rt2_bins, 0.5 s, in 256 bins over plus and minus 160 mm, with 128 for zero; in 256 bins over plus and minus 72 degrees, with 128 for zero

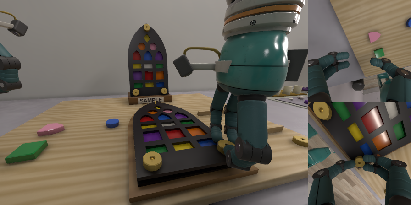R 339 -92 863, 0 0 -100, 97 -25 0, 15, tips 0 -17 129, 12 15 130, -12 14 130. L 376 299 934, 0 0 -100, -15 -99 0, 44, tips 0 31 129, 12 -30 130, -12 -30 131. Base. Camera 192 5 981, 95 5 -31, 6 -100 0

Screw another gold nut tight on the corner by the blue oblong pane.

0 129 128 128 128 128 22 255 128 128 128 128 128 128 128 128 128 128 128 128 128 128 128 165 128 128 128 128 128 128 128 128 128 128 128 128
